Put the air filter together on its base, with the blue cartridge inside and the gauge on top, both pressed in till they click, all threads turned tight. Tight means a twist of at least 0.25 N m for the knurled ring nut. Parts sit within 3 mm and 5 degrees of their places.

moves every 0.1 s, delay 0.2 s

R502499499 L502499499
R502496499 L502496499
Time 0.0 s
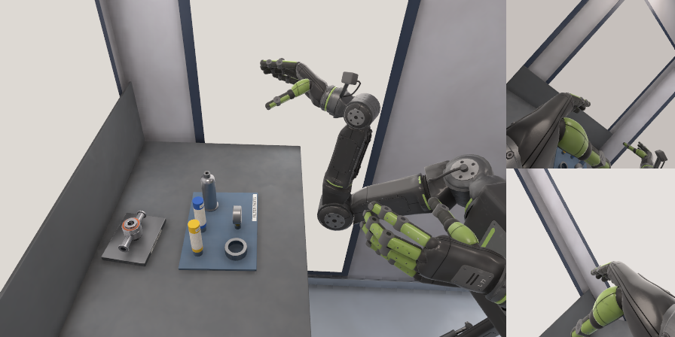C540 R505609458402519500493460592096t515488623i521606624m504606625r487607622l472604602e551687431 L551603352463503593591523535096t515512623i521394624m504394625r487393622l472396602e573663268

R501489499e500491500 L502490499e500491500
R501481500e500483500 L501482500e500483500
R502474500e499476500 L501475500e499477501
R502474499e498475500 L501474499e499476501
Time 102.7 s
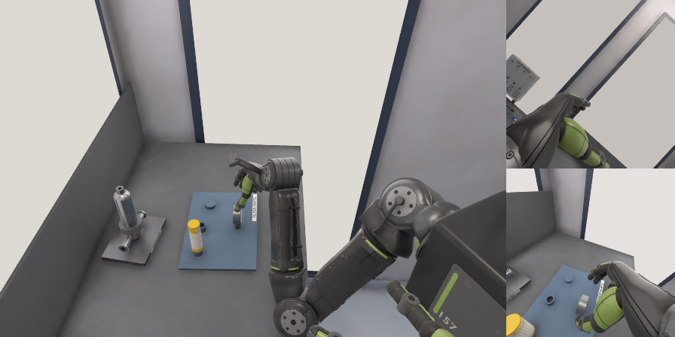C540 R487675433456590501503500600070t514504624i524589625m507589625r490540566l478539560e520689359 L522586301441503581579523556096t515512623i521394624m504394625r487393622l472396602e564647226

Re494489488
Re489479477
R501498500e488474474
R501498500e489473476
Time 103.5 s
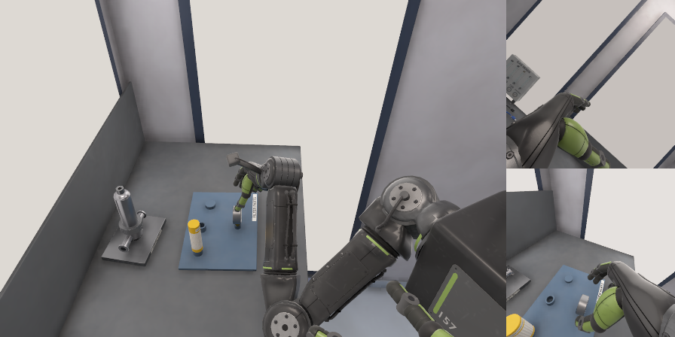C540 R487674433456590501503500600070t514504624i524589625m507589625r490540566l478539560e513674346 L522586301441503581579523557096t515512623i521394624m504394625r487393622l472396602e564647226

hold
R502507501t501502500i500498500m500499500e508512504
R502515502t501511501i499494501m500495500r500500499l501500499e515525508
R502522504t500504500i500496500m500496500r501500500l501500500e522533512
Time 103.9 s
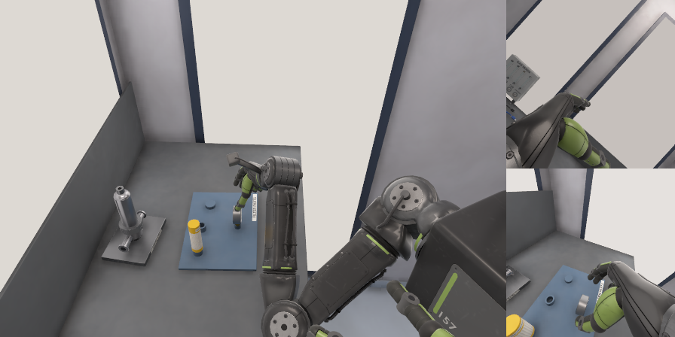C540 R487676433456590501503500600069t515505624i524589625m507589625r490540566l478539560e514676346 L522586301441503581579523557096t515512623i521394624m504394625r487393622l472396602e564647226

R501526505t500511500i500494500m500495500r500500499l500500499e528536514
R500528504500499500500t500498500i500500499m500499500r500500501l500500501e530532512
R499527502t500497500i500501500e529526509
R498522500e526521508
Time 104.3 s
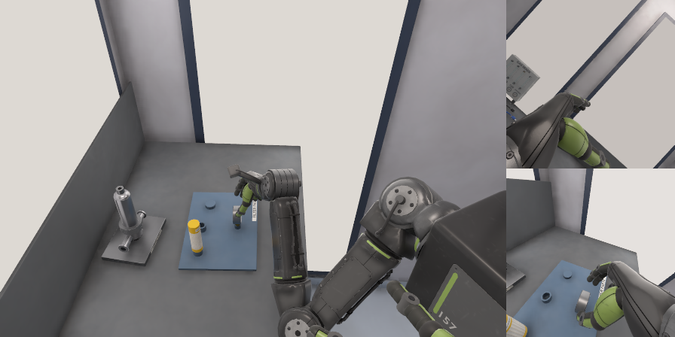C540 R487687435456590501502500600054t515514624i524583625m506584625r490540565l479539559e526690352 L522586302441503581579523556096t515512623i521394624m504394625r487393622l472396602e564647226

R498515500e521517508
R500508500e512510505
R501501500e504503502
hold
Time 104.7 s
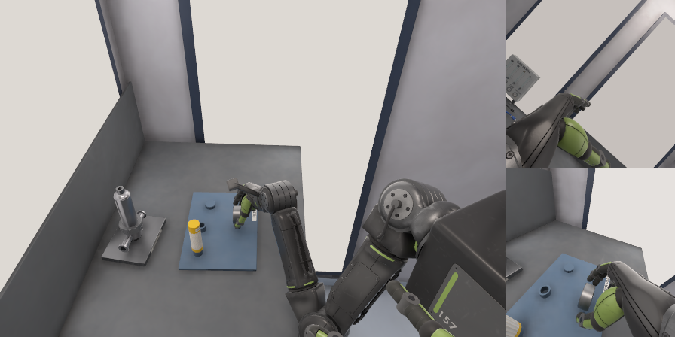C540 R486695435456590501502500600061t515509624i524585625m506584625r490540566l479539560e534697355 L522586301441503581579523556096t515512623i521394624m504394625r487393622l472396602e564647226

hold
Rt500505500i500495500m500495500
hold
Rt500505500i500495500m500495500
Rt500504500i500495500m500495500
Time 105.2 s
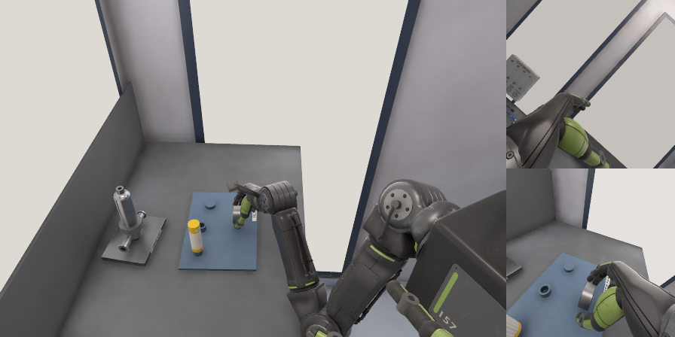C540 R486695435456590501502500600056t515511624i524582625m506582625r490540566l479539560e535697355 L522586301441503581579523556096t515512623i521394624m504394625r487393622l472396602e564647226

R501499500t500504500i500495500m500495500
Rt500504500i500495500m500495500
Rt500501500i500499500m500499500
Rt500507499i500498500m500497499r500500499l500500499
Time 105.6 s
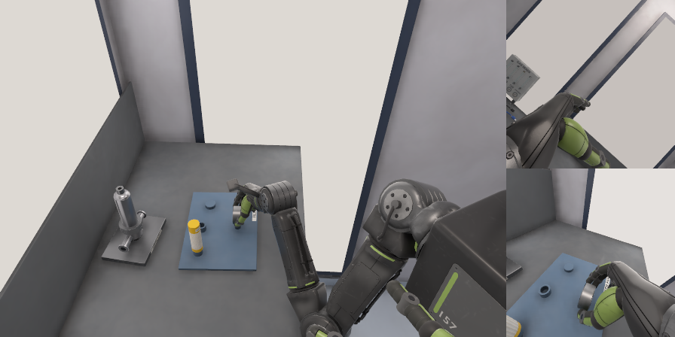C540 R486695435456590501502500600047t515515625i524577625m506577625r490540566l479539560e535697355 L522586301441503581579523556096t515512623i521394624m504394625r487393622l472396602e564647226

Rt501514498i499495499m500495498r500500497l501500497
Rt501518497i499492499m500492498
R501498500r500500497l501501497
R501491500t501518497i499490499m499490498r500500497l501500497e498503508
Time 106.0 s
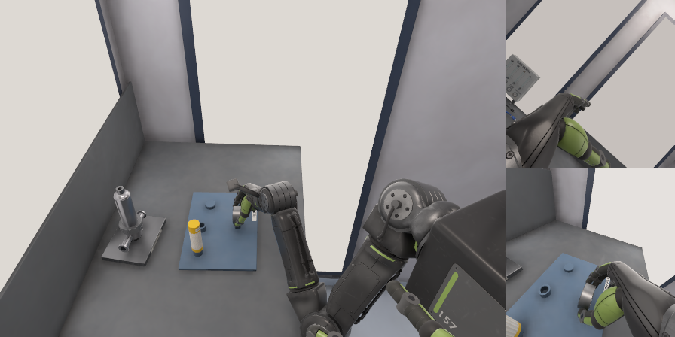C540 R486695435456590501502500600045t515516624i524576625m507576625r490540565l479539558e535697355 L522586301441503581579523556096t515512623i521394624m504394625r487393622l472396602e564647226

R501483500r500500497e497505517
R498482499500501500500r500500497l500500498e496504519
R492482497t502518497m500491498r500500497l500500498e493501517
R480478494500502501500e483494510
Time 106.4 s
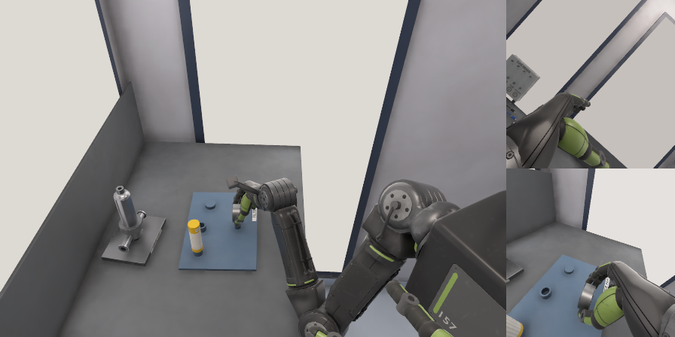C540 R486690435456590501503500600044t515517624i523576626m506576625r490540561l480539555e534698360 L522586301441503581579523556096t515512623i521394624m504394625r487393622l472396602e564647226

R500500499500500500500r500501497l500501498
R500499499
hold
R501498500
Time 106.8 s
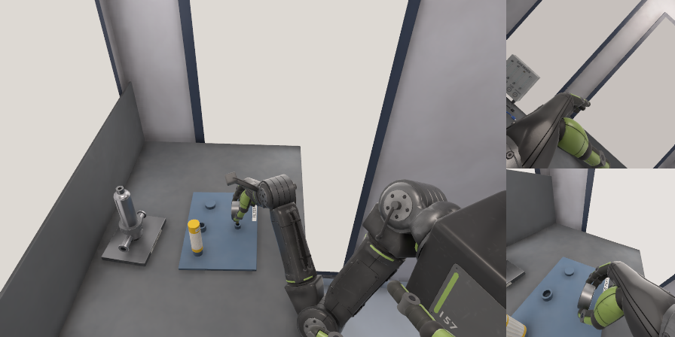C540 R485690434456590502503500600044t515516624i523576626m506576625r490540558l479540553e534699360 L522586302441503581579523556096t515512623i521394624m504394625r487393622l472396602e564647226

Rr499501499l500501499
B497502500
B487507500
Rr500502499l500501500 B477513500
B473515500
